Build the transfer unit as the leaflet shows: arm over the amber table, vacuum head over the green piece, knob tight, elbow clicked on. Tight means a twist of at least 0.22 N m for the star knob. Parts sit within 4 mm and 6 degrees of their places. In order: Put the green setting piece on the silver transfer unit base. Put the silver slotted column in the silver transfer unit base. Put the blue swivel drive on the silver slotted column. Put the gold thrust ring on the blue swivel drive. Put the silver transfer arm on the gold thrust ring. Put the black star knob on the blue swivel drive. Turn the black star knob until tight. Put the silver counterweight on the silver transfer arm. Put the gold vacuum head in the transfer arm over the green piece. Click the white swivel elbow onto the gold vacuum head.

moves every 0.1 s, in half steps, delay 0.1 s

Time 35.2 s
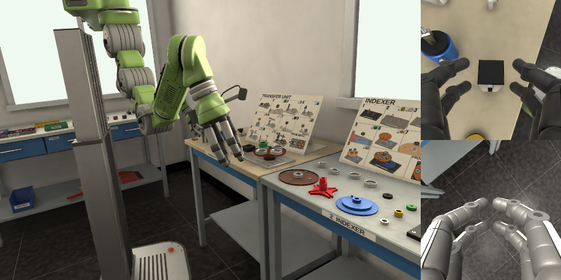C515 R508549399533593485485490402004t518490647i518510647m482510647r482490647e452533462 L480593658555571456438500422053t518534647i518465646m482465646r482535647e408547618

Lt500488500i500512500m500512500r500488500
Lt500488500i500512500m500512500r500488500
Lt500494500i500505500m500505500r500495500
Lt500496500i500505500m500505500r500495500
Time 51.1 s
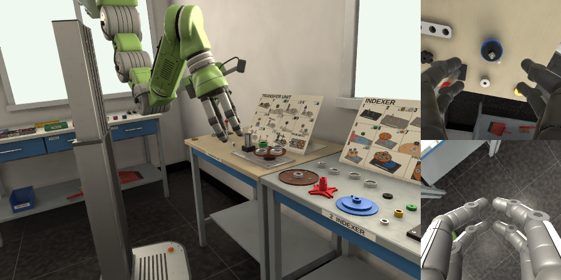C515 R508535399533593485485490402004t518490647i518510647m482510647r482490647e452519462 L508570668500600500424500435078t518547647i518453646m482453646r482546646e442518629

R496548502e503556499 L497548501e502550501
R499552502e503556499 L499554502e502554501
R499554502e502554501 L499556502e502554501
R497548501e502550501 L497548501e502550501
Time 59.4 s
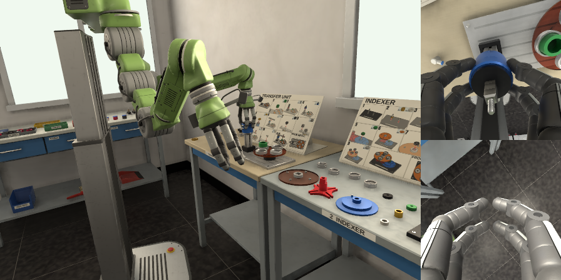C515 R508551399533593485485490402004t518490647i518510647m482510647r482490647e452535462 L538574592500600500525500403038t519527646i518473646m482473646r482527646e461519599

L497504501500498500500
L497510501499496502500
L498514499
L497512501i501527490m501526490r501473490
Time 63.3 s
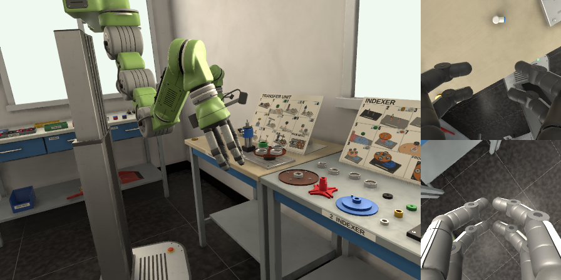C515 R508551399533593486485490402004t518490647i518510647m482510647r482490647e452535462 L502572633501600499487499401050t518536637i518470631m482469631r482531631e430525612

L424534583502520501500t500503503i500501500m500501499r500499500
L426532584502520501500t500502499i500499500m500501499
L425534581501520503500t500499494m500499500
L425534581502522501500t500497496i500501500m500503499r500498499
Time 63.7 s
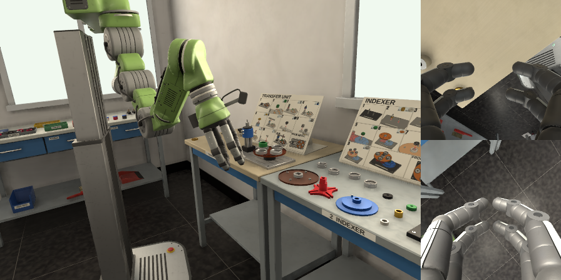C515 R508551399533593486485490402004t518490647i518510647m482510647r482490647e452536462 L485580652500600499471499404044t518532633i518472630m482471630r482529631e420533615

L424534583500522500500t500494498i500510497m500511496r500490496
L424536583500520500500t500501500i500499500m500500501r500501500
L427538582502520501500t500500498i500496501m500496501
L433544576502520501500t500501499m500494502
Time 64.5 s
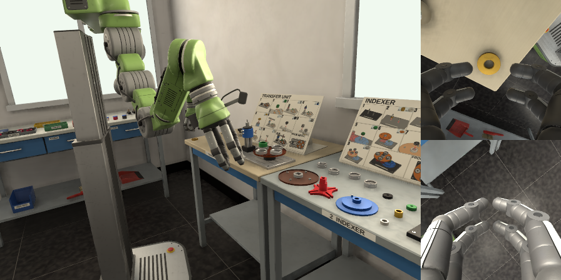C515 R508551400533593485485490402004t518490647i518510647m482510647r482490647e452535462 L462598679500600499449499414043t518530631i518471631m482471631r482529631e414543620

L496510502
hold
hold
L500522500500502500500
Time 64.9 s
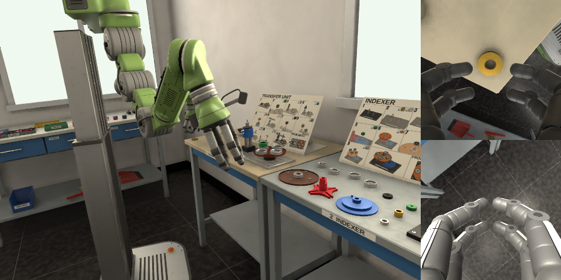C515 R508551399533593485485490402004t518490647i518510647m482510647r482490647e452535462 L462599679500600500448500414043t518530631i518471631m482471631r482529631e413543620

L502544501
L502554501
L501548503502500501500
L497538501
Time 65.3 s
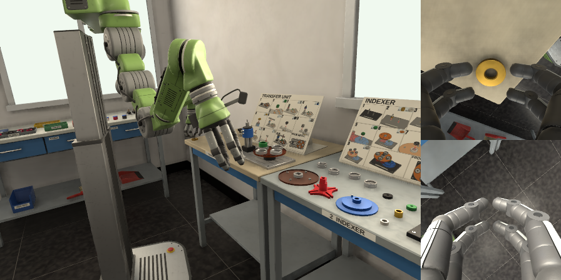C515 R508551400533593485485490402004t518490647i518510647m482510647r482490647e452535462 L463609679499600500448499415043t518530631i518471631m482471631r482529631e414545620

L497526501
L497512501
hold
hold
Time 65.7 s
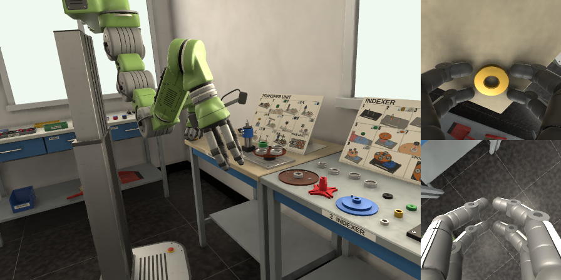C515 R508551399533593486485490402004t518490647i518510647m482510647r482490647e452535462 L463611679500600500448500415042t518529630i518471630m482471630r482529630e414546620

Lm500499501
Lt500496501i500502501m500502501r500498501
Lt500494500i500504500m500505500r500495500
Li500505500
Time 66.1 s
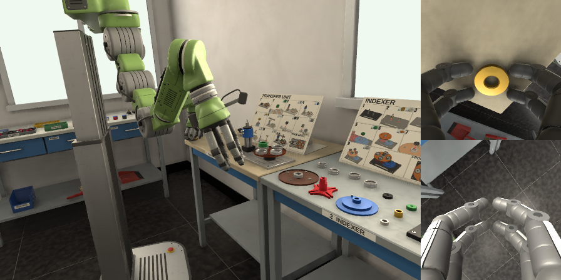C515 R508551399533593486485490402004t518490647i518510647m482510647r482490647e452535462 L463611679500600500448500415038t518526631i518472630m482473630r482528630e414546620

Li500505500m500505500r500495500
Li500504501m500505501r500496501
Lt500499501i500504501r500496501
Lt500498501i500504501m500505501r500496501
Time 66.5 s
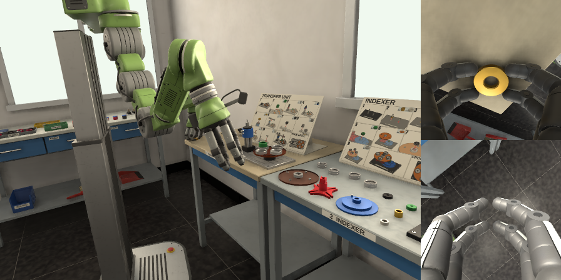C515 R508551399533593486485490402004t518490647i518510647m482510647r482490647e452535462 L463611679500600501448500415029t518523631i518478630m482478631r482523631e414546620

L496506500t500497500i500505500m500499500r500501500
Lt500501500i500501500m500501500r500499500
Lt500498499i500504498m500505498r500495498
Lt500496497i500508496m500509496r500490496
Lt500494497i500511495m500511495r500488495
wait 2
L496500500
L496496500
L497488501
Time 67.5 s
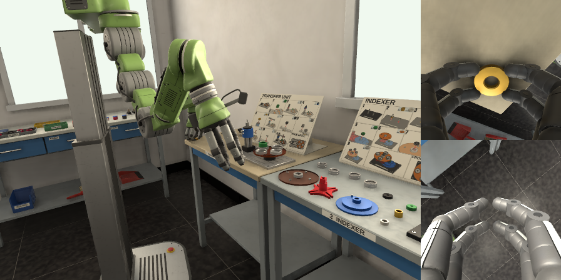C515 R508551399533593485485490402004t518490647i518510647m482510647r482490647e452535462 L463611679499600500448500415028t518523630i518479630m482479630r482523630e414546620

L499478502
L497466501
L497458501
L497454501
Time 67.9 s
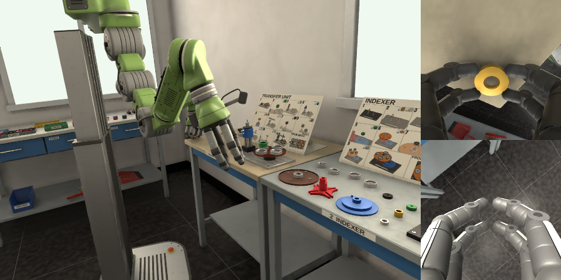C515 R508551400533593485485490402004t518490647i518510647m482510647r482490647e452535462 L462606679500600500448500415028t518523630i518479630m482479630r482523630e413545620

L499458502
L499474502
hold
hold
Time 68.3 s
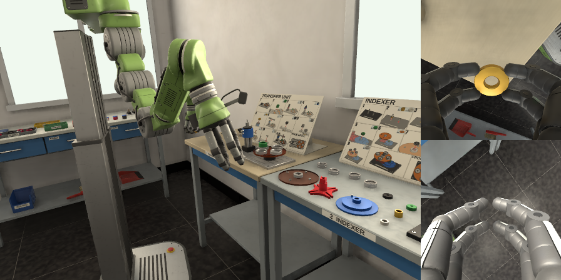C515 R508551399533593485485490402004t518490647i518510647m482510647r482490647e452535462 L462599679500600501448500415028t518523630i518479630m482479630r482523630e414543620

hold
L514490481
L535478458500502500500
L553468439500512500500
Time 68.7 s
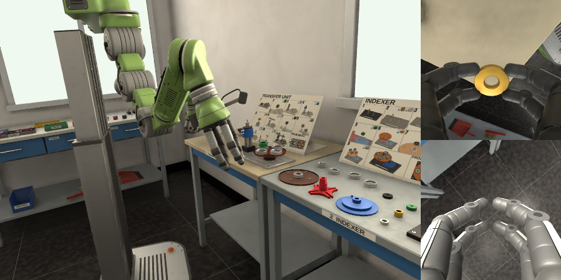C515 R508551400533593485485490402004t518490647i518510647m482510647r482490647e452535462 L463599678499600500448500415028t518523630i518479630m482479630r482523630e414543620

L563464431498522499500
L567462424498528499500
L568460422498528499500e522488490
L567460424498528499500e527488493
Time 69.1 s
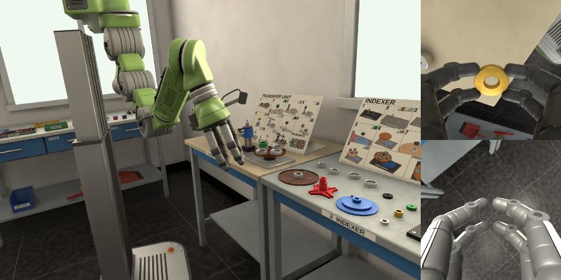C515 R508551399533593485485490402004t518490647i518510647m482510647r482490647e452535462 L476592664500600501437500422028t518523630i518479630m482479630r482523630e416540616

L569460425498530499500e534484495
L569462425497530501500e538480495
L568460422497530501500e544480496
L567460424496530500500e548480494
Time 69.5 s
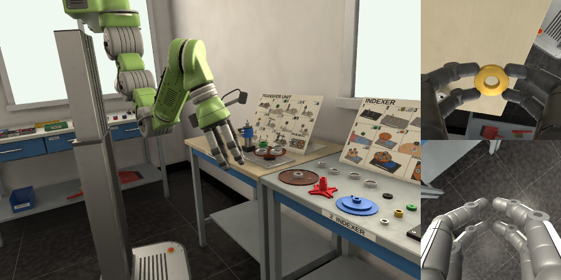C515 R508551399533593485485490402004t518490647i518510647m482510647r482490647e452535462 L490584648499600501423500437028t518523630i518479630m482479630r482523630e422537615

L567460424497530498500e549476492
L567460424498528499500
L567460424498528499500
L567460424498528499500
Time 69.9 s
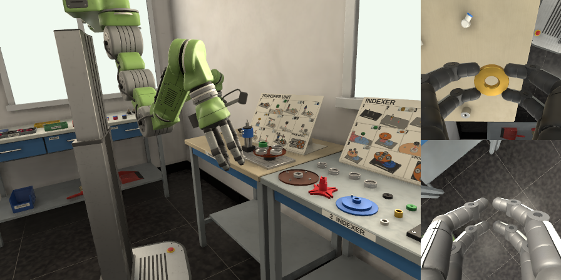C515 R508551399533593485485490402004t518490647i518510647m482510647r482490647e452535462 L504576631499600500411499454028t518523630i518479630m482479630r482523630e432532613

L567460424498530499500
L567460424498530499500
L567460424497530498500
L567460424497528498500
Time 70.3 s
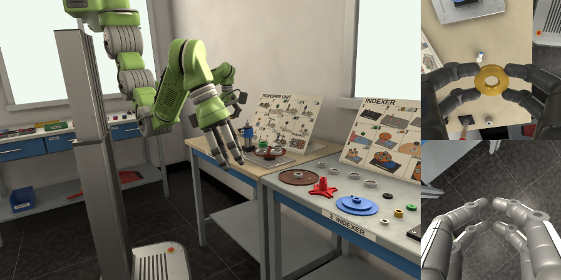C515 R508551399533593485485490402004t518490647i518510647m482510647r482490647e452535463 L518569615499600500404498474028t518523630i518479630m482479630r482523630e444525608

L567462424498528499500
L566470426498528499500e566464468
Re502502497 L560484431498526499500e561474469
L541506452498518499500
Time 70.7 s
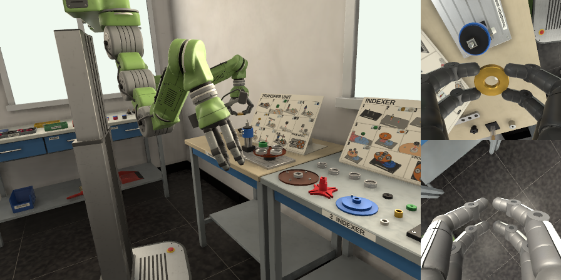C515 R508551399533593485485490402004t518490647i518510647m482510647r482490647e452535462 L532562599498600499400498494028t518523630i518479630m482479630r482523630e458516602

L523520474498510496500
L506520494
L497506501499500497500
hold
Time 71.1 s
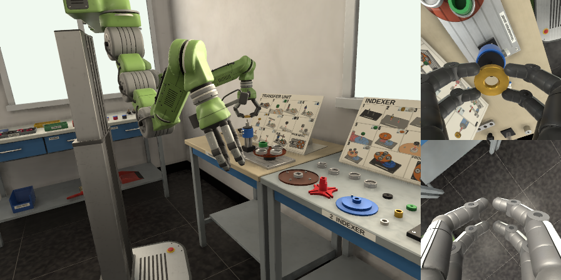C515 R508551399533593485485490402004t518490647i518510647m482510647r482490647e452535462 L539564591498600498400498503028t518523630i518479630m482479630r482523630e463516599

hold
L499508502501500498500
L499518502504500498500
L496520502
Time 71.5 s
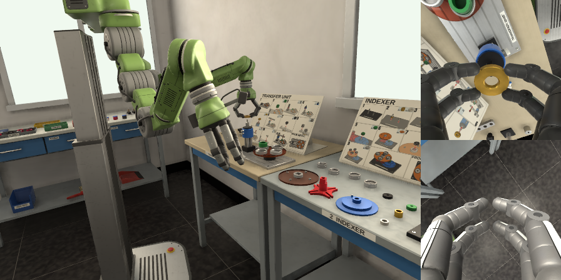C515 R508551399533593485485490402004t518490647i518510647m482510647r482490647e452535462 L538565592499600498400499503028t518523630i518479630m482479630r482523630e463516599

L496514502
L496520502
L496528502
L497532501
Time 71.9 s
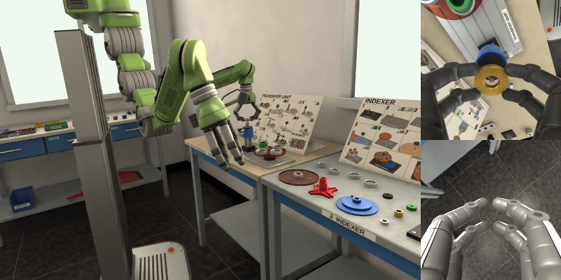C515 R508551399533593485485490402004t518490647i518510647m482510647r482490647e452535462 L538569592499600500400499503028t518523630i518479630m482479630r482523630e462519599

L497530501
L497526501
L496520502
L496510502
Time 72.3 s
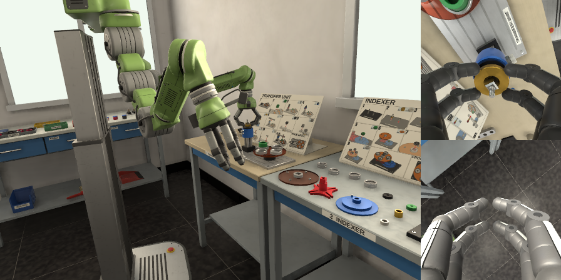C515 R508551399533593485485490402004t518490647i518510647m482510647r482490647e452535462 L538576592499600500400499503028t518523630i518479630m482479630r482523630e462521599

hold
hold
hold
Lt500494498i500510496m500510496
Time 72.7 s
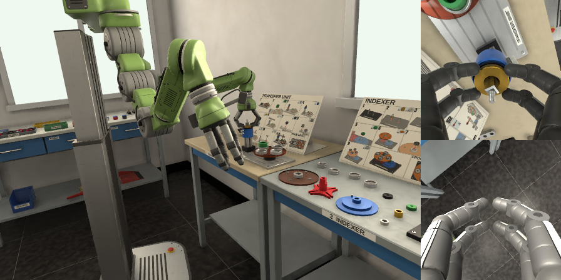C515 R508551399533593485485490402004t518490647i518510647m482510647r482490647e452535462 L538577592500600500400500503028t518523630i518479630m482479630r482523630e462522599

Lt500499504i500504504m500504504r500494503
Lt500515514i500485515m500485515r500513515
L496504502t500534517i500461518m500461518r500537518
Lt500547512i500450512m500449512r500549512
Lt500536503i500466502m500465502r500543507
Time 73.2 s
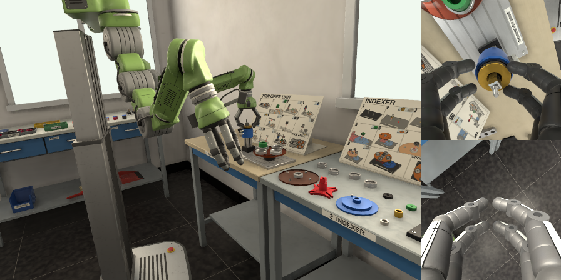C515 R507551399533593485485490402004t518490647i518510647m482510647r482490647e452535462 L539574592501600500400501503057t518536644i518464645m482464645r482527640e462520599

Li500483497m500483497
Lt500507499i500493498m500493498r500509498
hold
hold
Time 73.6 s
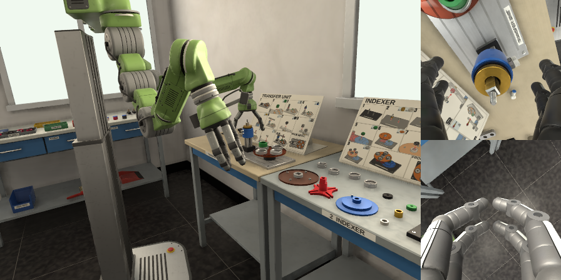C515 R508551400533593485485490402004t518490647i518510647m482510647r482490647e452535462 L539578592499600500400499502126t518574647i518427647m482427647r482572647e462522599

L496474500i500499500
L499454502
L499432502
L499424502
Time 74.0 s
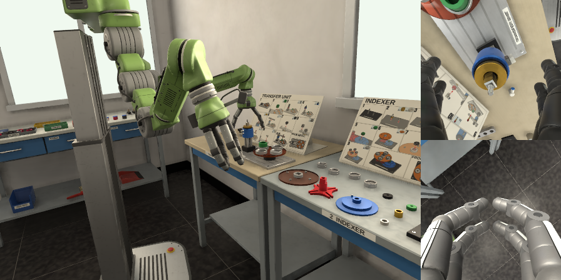C515 R508551399533593485485490402004t518490647i518510647m482510647r482490647e452535462 L538573592500600500400500503126t518574647i518426647m482426647r482574647e462520599

L497420501
L497426501
L496440502
L498456503
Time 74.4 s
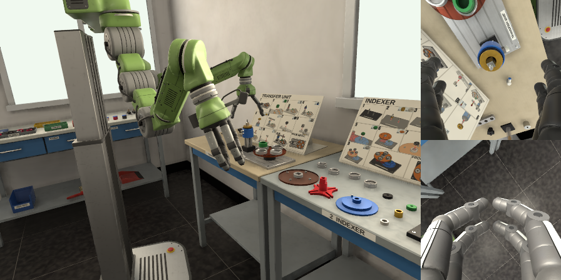C515 R508551399533593485485490402004t518490647i518510647m482510647r482490647e452535462 L538556592500600500400500503126t518574647i518426647m482426647r482574647e463511599

Re503498499 L496478502e508492498
hold
L497500501
hold
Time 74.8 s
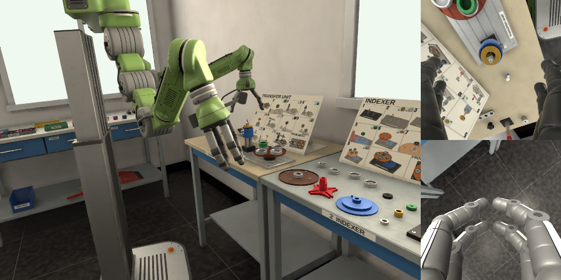C515 R508551399533593485485490402004t518490647i518510647m482510647r482490647e452535462 L538552592500600500400500503126t518574647i518426647m482426647r482574647e464510599

B501501499
B506504494
B517512483
B530520471
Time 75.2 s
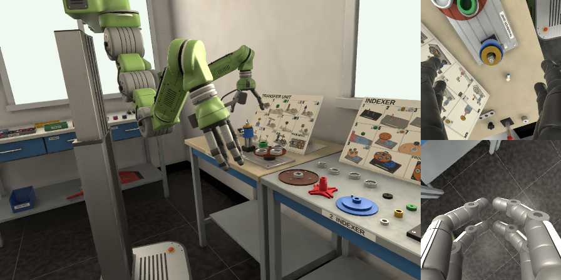C515 R507551399533593485485490402004t518490647i518510647m482510647r482490647e452535463 L539552591500600500400500503126t518574647i518426647m482426647r482574647e465510599

B541527461
B548531455
B551533453
B549531454
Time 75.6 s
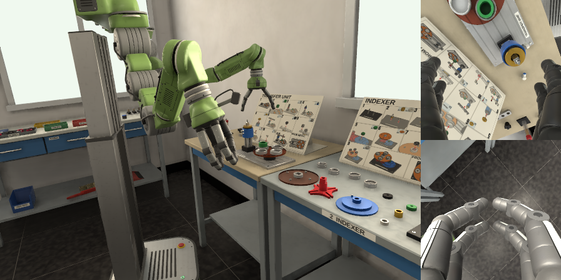C515 R504551402531593481473490404004t518490647i518510647m482510647r482490647e457535473 L558552590500600500401500515126t518574647i518426647m482426647r482574647e488510606

B544528458
B535523465
B524516476
B511507489
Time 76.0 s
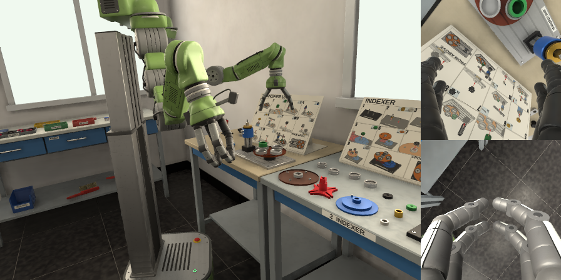C515 R502551405528593478463490408004t518490647i518510647m482510647r482490647e461535478 L575553585499600500403499525126t518574647i518426647m482426647r482574647e503510608

hold
hold
hold
hold
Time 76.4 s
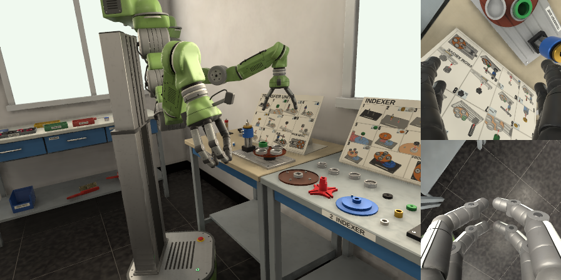C515 R500551404529593478462490408004t518490647i518510647m482510647r482490647e461535479 L577552583500600500404500527126t518574647i518426647m482426647r482574647e506510608

hold
hold
hold
hold
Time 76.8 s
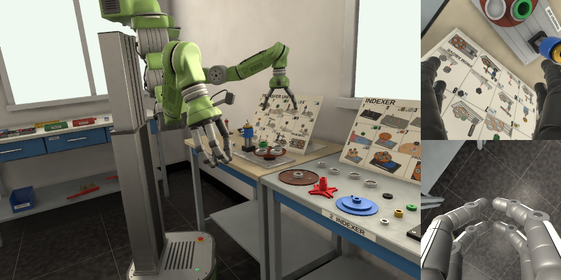C515 R501551405528593478462490408004t518490647i518510647m482510647r482490647e462535479 L577553584499600500404499527126t518574647i518426647m482426647r482574647e507510609

hold
L495466503t500495500i500505500m500505500r500495500
Re503500497 L497436510500502500500t500489500i500511500m500511500r500490500e504446501
Re503502499 L497410529500506500500t500489500i500511500m500512500r500489500e499420510
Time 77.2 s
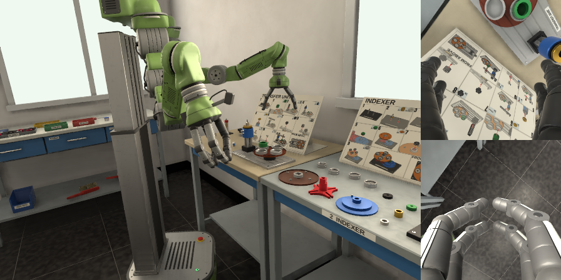C515 R500551404528593478462490408004t518490647i518510647m482510647r482490647e462535479 L577551584499600500404499527126t518573647i518427647m482428647r482572647e507509608

Re503502499 L492408548500512500500t500491499i500510499m500511499r500490499e494416521
R499496504 L487422577500514500500t500494499i500511499m500511499r500490499
L481446601499514502500t500494500i500511500m500511500r500489500
L479474615499514502500t500494500i500512500m500513500r500488500
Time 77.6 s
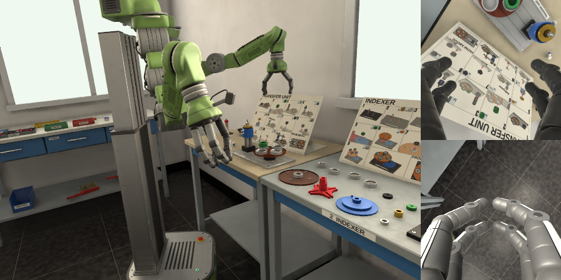C515 R501551405528593478462490408004t518490647i518510647m482510647r482490647e462535479 L576533592500600500406500533101t518560647i518442647m482443646r482558647e505494613

L480490619500516500500t500493500i500513500m500513500r500488500
L480500619502516501500t500492500i500512500m500512500r500488500
L479500621501514503500t500492500i500512500m500512500r500488500
L480500619501514503500t500491500i500505500m500505500r500490500
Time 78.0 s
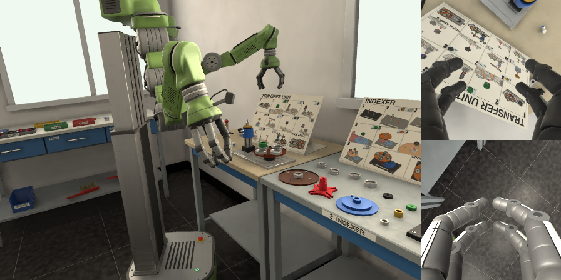C515 R501551405528593478462490408004t518490647i518510647m482510647r482490647e462535479 L572530619500600500411501545075t518550647i518459647m482460646r482542647e499494626

L480500619502514501500t500491500i500505500m500505500r500495500
L480500619502516501500t500491500i500504500m500503500r500496500
L478500619500516500500t500498500i500501500m500501500r500499500
L478500619500514500500t500494499i500512498m500512498r500487498
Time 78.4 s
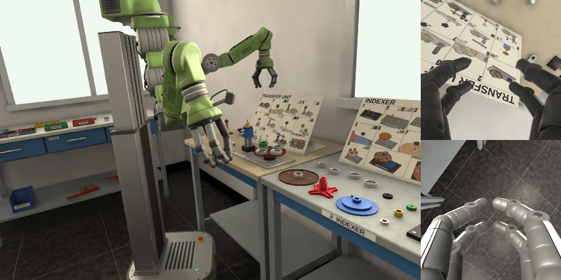C515 R501551405528593478462490408004t518490647i518510647m482510647r482490647e462535479 L569530643500600500416500554057t518539647i518465647m482466646r482534647e497495637

L480500619502514501500t500498500i500502500m500501500r500499500
L480498619502514501500t500495500
L481500617502516501500e503492551
L479508615500516500500e503496551
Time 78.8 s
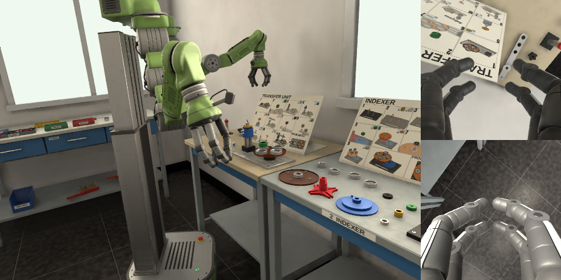C515 R501551405528593478462490408004t518490647i518510647m482510647r482490647e462535479 L566530664500600500421500561050t518535647i518469646m482469646r482531646e497495644

L480518613501514498500e501504551
L481546601501514498500e499522544
Re503500499 L485572581503514499500e498542535
L490598551503516499500e496558520
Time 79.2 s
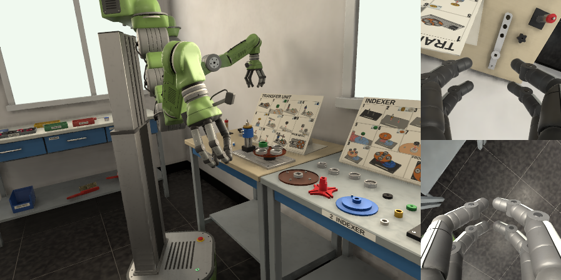C515 R501551405528593478462490408004t518490647i518510647m482510647r482490647e462536479 L563534687500600499428501569050t518533647i518468647m482467646r482533647e497495655

Re499496502 L494610527503516499500
L495618509503514499500
L497618501503514499500
L499622497501514498500
